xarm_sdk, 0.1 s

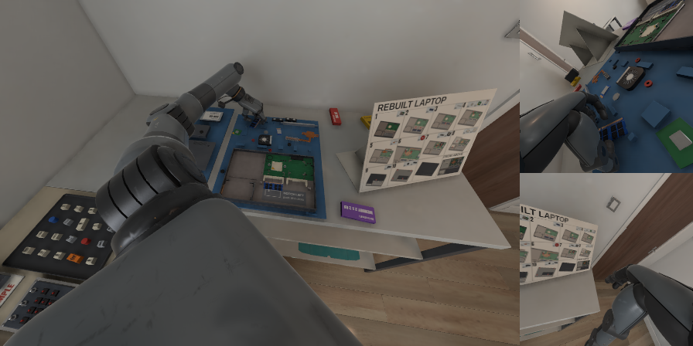R 581 -241 319, 0 0 -100, 100 0 0, 96, tips 17 -13 122, 29 106 123, 6 107 125, -18 107 121. L 544 569 15, 18 0 -98, -52 85 -9, 22, tips 17 -20 108, 26 -73 109, 6 -44 75, -13 -40 66. Base. Head 48 55. Camera 99 54 552, 39 43 -82, 74 -68 0
right.set_servo_cartesian([581.3, -240.7, 319.0, -180.0, 0.0, 90.0])
right.set_gripper_position(850)
right.move_thumb(16.8, -12.7, 121.9)
right.move_index(29.1, 106.0, 123.5)
right.move_middle(5.6, 107.0, 124.6)
right.move_ring(-18.0, 106.8, 121.1)
left.set_servo_cartesian([544.4, 569.0, 14.7, -174.8, 8.7, -147.5])
left.set_gripper_position(195)
left.move_thumb(17.1, -19.7, 107.6)
left.move_index(26.3, -72.7, 108.8)
left.move_middle(5.6, -43.7, 75.2)
left.move_ring(-13.1, -40.0, 66.2)
base.move(0.0, 0.0, 0.0)
head.move(47.5, 54.7)

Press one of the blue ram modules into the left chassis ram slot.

right.set_servo_cartesian([581.3, -241.4, 318.5, -180.0, 0.0, 90.0])
left.set_servo_cartesian([544.5, 569.1, 6.5, -174.9, 8.7, -147.5])
left.move_thumb(17.2, -19.3, 107.6)
left.move_index(26.5, -72.4, 108.8)
left.move_middle(5.6, -44.4, 74.7)
left.move_ring(-13.3, -39.9, 66.3)
head.move(47.4, 54.7)
